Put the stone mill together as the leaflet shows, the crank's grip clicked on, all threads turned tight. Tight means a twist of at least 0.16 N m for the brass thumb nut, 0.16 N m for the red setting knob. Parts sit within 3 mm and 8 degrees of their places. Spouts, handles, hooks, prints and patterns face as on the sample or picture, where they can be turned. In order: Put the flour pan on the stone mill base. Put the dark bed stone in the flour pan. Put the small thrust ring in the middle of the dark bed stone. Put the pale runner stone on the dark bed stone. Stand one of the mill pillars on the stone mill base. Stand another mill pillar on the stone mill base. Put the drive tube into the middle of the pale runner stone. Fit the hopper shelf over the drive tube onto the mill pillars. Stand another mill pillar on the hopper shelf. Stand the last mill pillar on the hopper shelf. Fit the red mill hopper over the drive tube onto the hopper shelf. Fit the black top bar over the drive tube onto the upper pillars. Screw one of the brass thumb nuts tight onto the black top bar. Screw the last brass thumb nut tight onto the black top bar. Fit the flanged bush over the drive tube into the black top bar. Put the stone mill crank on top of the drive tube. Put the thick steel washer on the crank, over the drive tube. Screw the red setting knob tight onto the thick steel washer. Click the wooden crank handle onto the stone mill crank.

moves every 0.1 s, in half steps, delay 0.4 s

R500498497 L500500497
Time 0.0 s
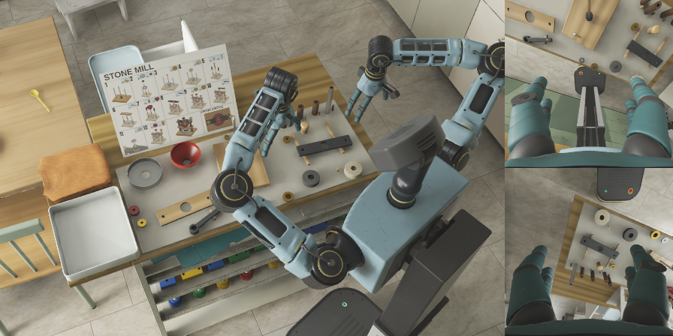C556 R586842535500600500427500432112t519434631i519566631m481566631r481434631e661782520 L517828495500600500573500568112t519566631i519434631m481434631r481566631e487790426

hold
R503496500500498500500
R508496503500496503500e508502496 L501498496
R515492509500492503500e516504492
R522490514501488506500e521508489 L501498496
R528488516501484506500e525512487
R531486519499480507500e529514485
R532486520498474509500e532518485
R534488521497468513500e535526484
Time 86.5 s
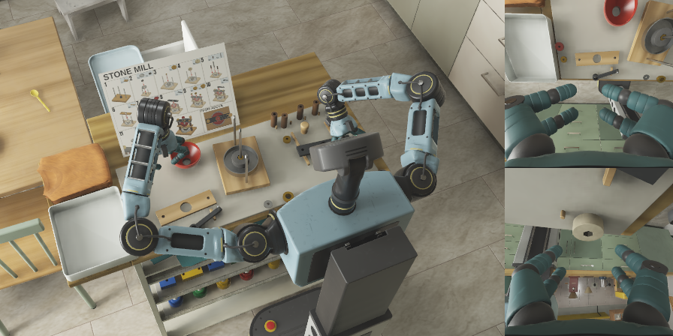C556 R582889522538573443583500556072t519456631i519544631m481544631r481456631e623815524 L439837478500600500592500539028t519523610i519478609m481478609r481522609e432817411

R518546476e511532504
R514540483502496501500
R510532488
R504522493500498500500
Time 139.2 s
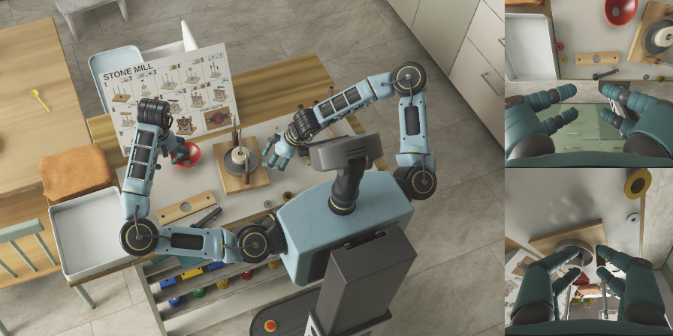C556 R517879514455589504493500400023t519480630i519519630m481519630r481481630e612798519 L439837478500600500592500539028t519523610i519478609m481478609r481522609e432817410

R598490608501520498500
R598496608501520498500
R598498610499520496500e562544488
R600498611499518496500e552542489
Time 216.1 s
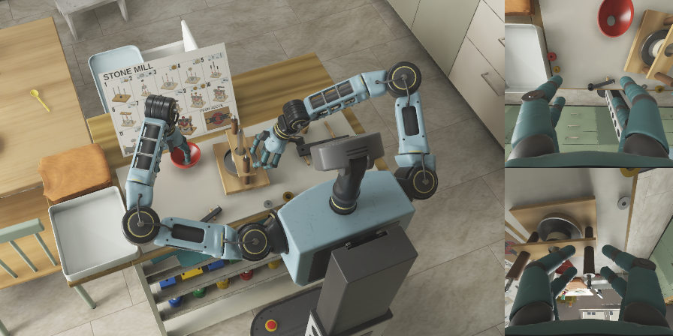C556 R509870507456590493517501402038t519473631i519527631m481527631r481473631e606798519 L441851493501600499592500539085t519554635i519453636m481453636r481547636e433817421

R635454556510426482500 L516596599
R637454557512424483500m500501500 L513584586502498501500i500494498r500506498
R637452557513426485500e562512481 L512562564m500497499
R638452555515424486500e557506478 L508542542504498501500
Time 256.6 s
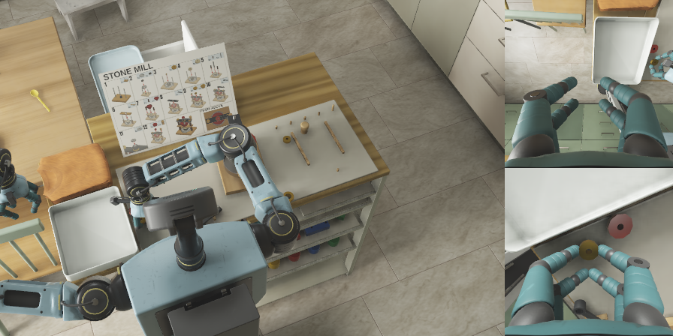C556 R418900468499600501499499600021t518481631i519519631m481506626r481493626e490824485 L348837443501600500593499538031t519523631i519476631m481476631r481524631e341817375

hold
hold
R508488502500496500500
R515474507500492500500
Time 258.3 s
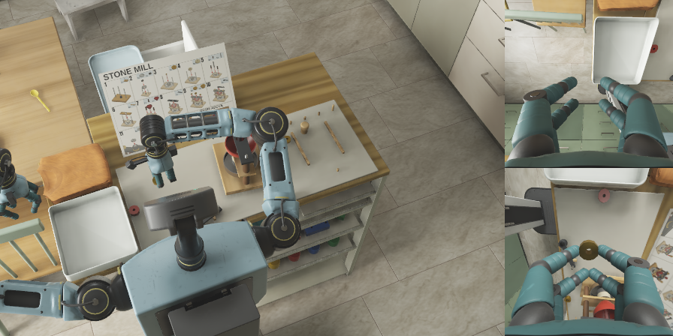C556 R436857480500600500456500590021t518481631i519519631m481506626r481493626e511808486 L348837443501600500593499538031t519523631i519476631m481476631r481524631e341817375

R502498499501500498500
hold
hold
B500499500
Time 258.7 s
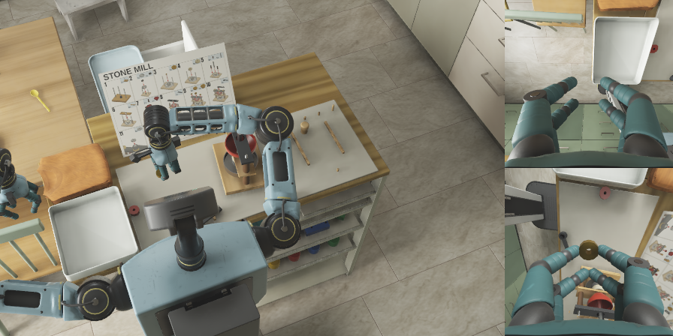C556 R438852482500600500450500587021t518481631i519519631m481506626r481493626e514806485 L348837443501600500593499538031t519523631i519476631m481476631r481524631e341817375

B500493500
B500482500
B500469500
B500457500
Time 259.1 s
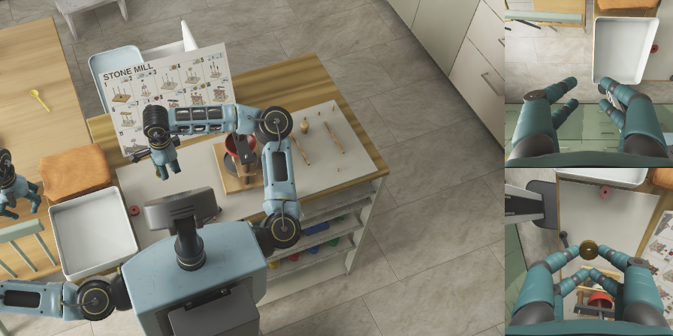C556 R438851482501600500450500587021t518481631i519519631m481506626r481493626e514806485 L348837443501600500593499538031t519523631i519476631m481476631r481524631e341817375

B500448499
B500440499
B500436500
B499434500
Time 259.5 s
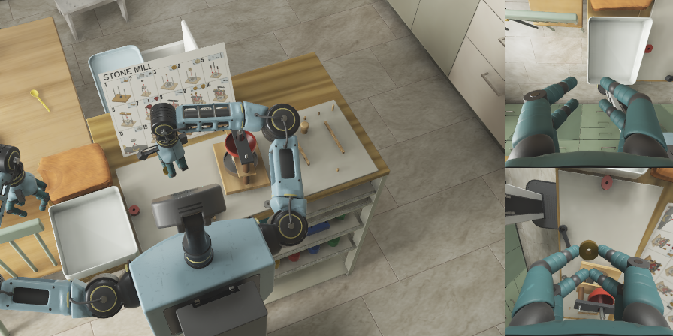C556 R445851485501600501450500587021t518481631i519519631m481506626r481493626e521806488 L355838446501600500592499538031t519523631i519476631m481476631r481524631e347817378

B499435500
B500438499
B500445499
B500454499
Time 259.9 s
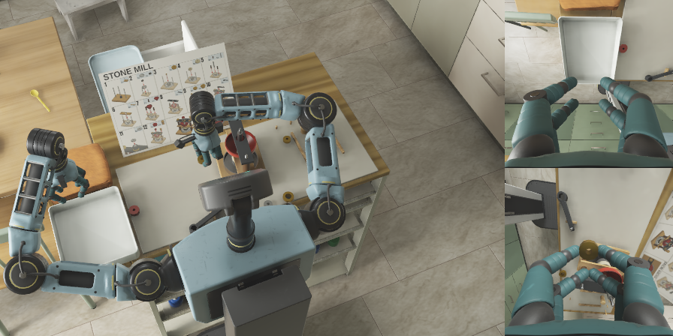C556 R470852495500600500451500587021t518481631i519519631m481506626r481493626e543806497 L380837456501600500593499538031t519523631i519476631m481476631r481524631e370817387

B500465500
B500477500
B500490500
hold
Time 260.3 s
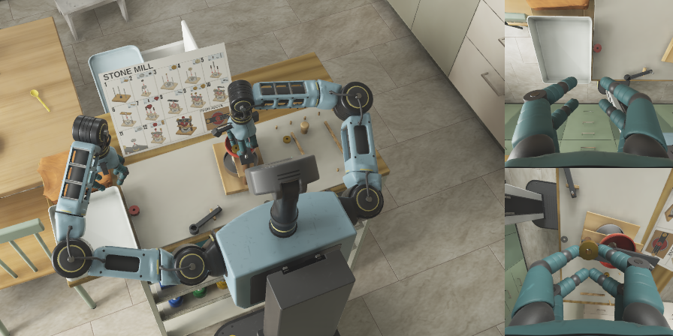C556 R494852505500600500451500587021t518481631i519519631m481506626r481493626e567806506 L404837466500600500593500538031t519523631i519476631m481476631r481524631e394817397

hold
hold
hold
hold
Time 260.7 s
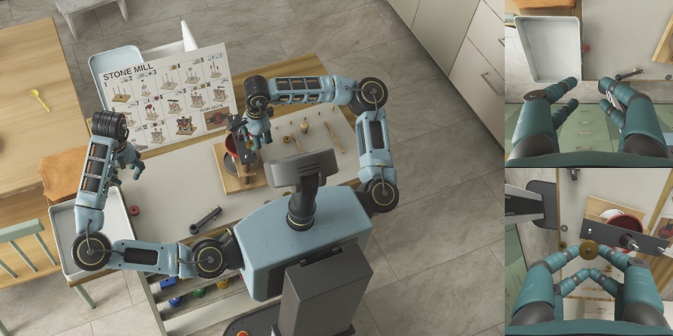C556 R502851508500600500451500587021t518481631i519519631m481506626r481493626e577806510 L412837469500600500593500538031t519523631i519476631m481476631r481524631e404817401

hold
hold
hold
hold
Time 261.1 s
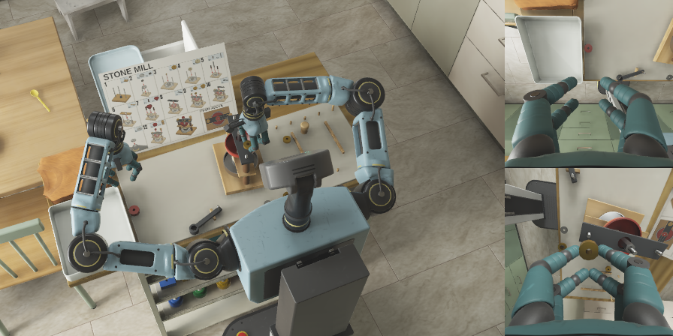C556 R501852507501600500451500587021t518481631i519519631m481506626r481493626e577806510 L411838468501600500593499538031t519523631i519476631m481476631r481524631e403817401

hold
hold
R504504499
R504508499
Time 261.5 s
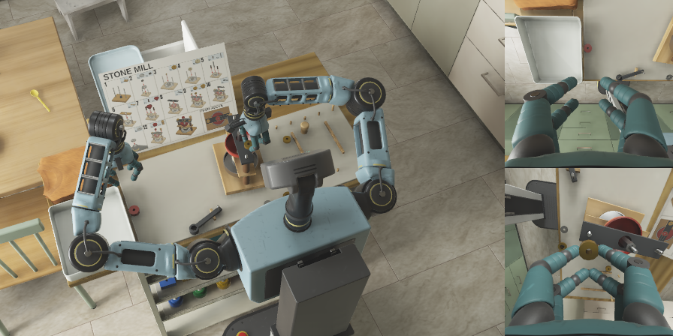C556 R501852507501600500451500587021t518481631i519519631m481506626r481493626e577806510 L411838468501600500593499538031t519523631i519476631m481476631r481524631e404817401

R506516502
R508520502
R510520503499500502500
R508516502
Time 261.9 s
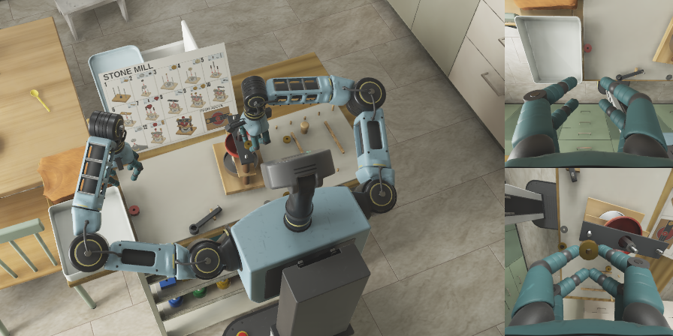C556 R501852507501600500451500587021t518481631i519519631m481506626r481493626e577806511 L411837468501600500593499538031t519523631i519476631m481476631r481524631e404817401

R506510502
hold
hold
hold
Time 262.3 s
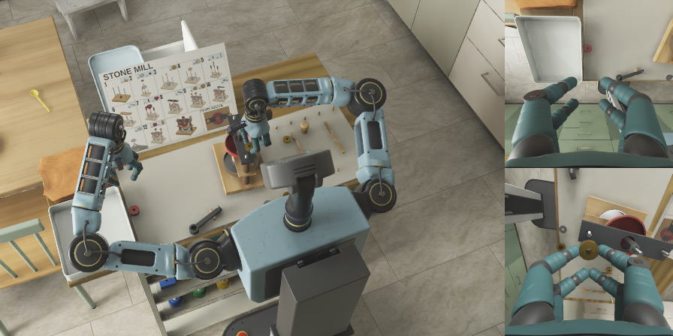C556 R502855508500600500451500587021t518481631i519519631m481506626r481493626e578807511 L411837468501600500593499538031t519523631i519476631m481476631r481524631e404817401

hold
hold
hold
R499500496
R495504494
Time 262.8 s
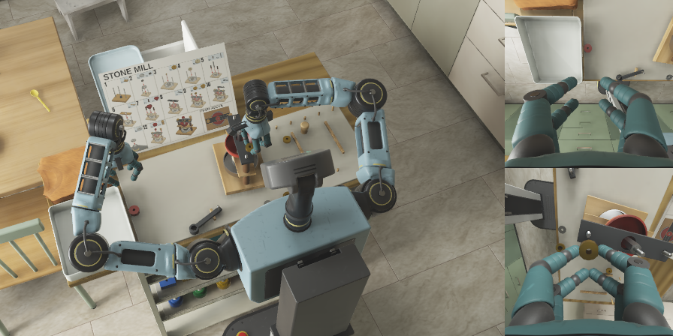C556 R502856508500600500451500587021t518481631i519519631m481506626r481493626e579808511 L411837468501600500593499538031t519523631i519476631m481476631r481524631e404817401

R492510491
R490516491
R492520491
R493520494
R497520495
R501518498
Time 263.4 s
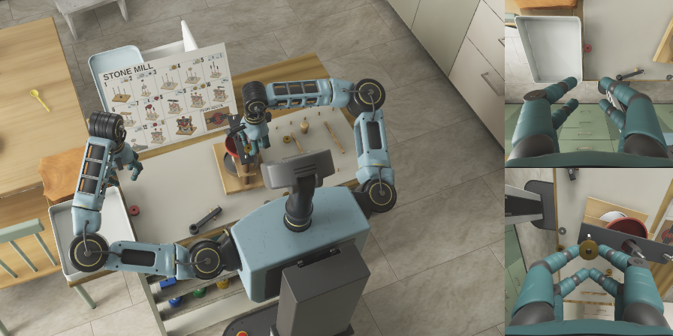C556 R500858507500600500451500587021t518481631i519519631m481506626r481493626e577809511 L411837468501600500593499538031t519523631i519476631m481476631r481524631e404817401

R502516499
R504512499
R502508499
R502506499
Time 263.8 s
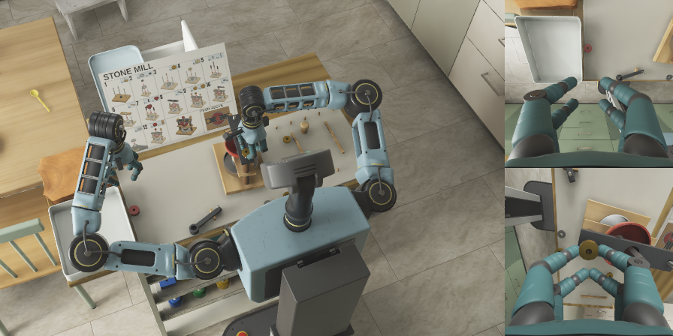C556 R499862507500600500451500587021t518481631i519519631m481506626r481493626e576810512 L411837468501600500593499538031t519523631i519476631m481476631r481524631e404817401

hold
hold
R506500495500520500500
R507500492500546500500
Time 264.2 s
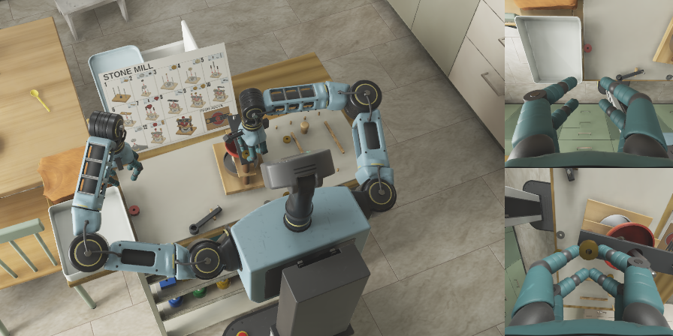C556 R499864507500600500451500587021t518481631i519518631m481506626r481493626e576811512 L411837468501600500593499538031t519523631i519476631m481476631r481524631e404817401

R507500485500582500500e502484494
R506500481500608500500e500478492
R503500478500626500500t500511497i500482493e497474491
R499500477500632500500e495474490
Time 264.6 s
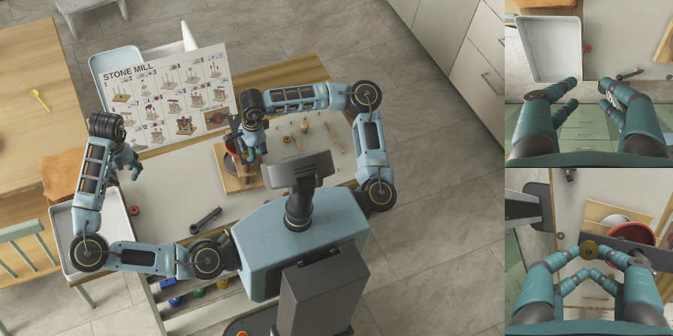C556 R499864506500600500460500592021t518482631i519519631m481506626r481493626e576811512 L411837468501600500593499538031t519523631i519476631m481476631r481524631e404817401

R496500478500634500500e488476490
R491500481499632502500e486478490
R488500484499632502500e483474487
R485500487499632502500
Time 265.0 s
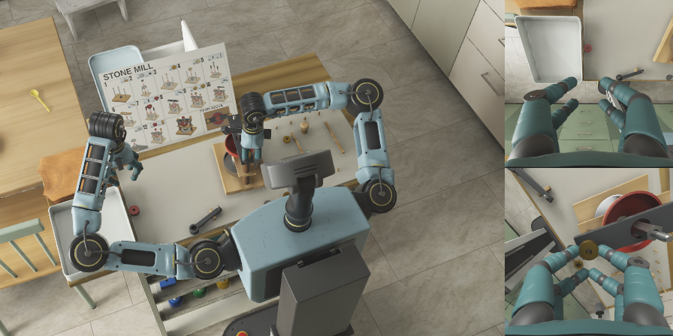C556 R500864503500600500527500596021t518482631i519519631m481506626r481493626e576806511 L411837468501600500593499538031t519523631i519476631m481476631r481524631e404817401

R484500491498634499500
R483500495498634499500
R482500499500634500500
R483500501500632500500e477472480
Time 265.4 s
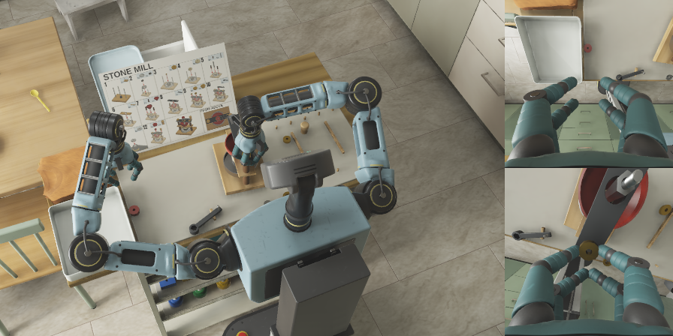C556 R497864500500600500587500549021t518482631i519519631m481506626r481493626e574802508 L411837468501600500593499538031t519523631i519476631m481476631r481524631e404817401

R484500506500632500500e477470479
R484500510499632502500
R488500513499634502500
R491500516500634500500
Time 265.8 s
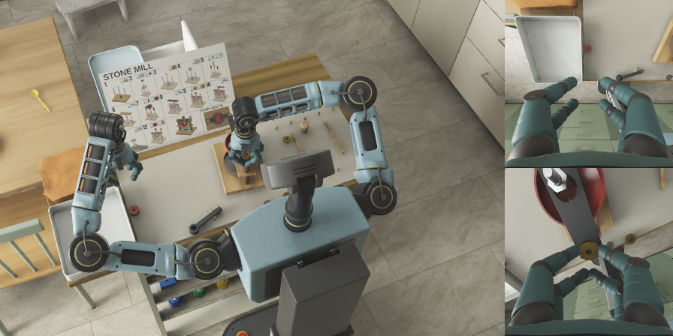C556 R494864500500600500596500471021t518482631i519519631m481506626r481493626e570798506 L411837468501600500593499538031t519523631i519476631m481476631r481524631e404817401

R495500517500632500500
R499500518500632500500
R502500520502632501500e489472476
R507500519500634500500e489472474
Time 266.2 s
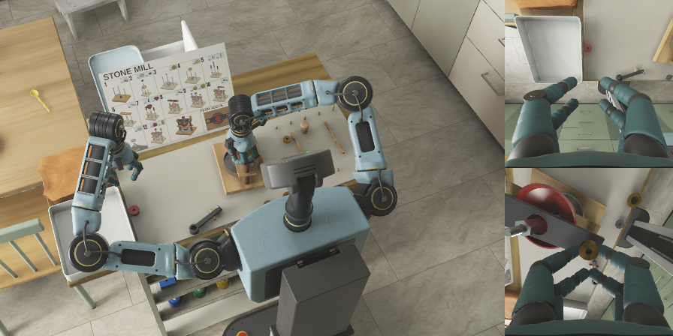C556 R491864502500600500555500417021t518482631i519519631m481506626r481493626e567794503 L411837468501600500593499538031t519523631i519476631m481476631r481524631e404817401

R511500518500634500500
R514500517500630500500
R515500513500610500500
R512500508502586501500
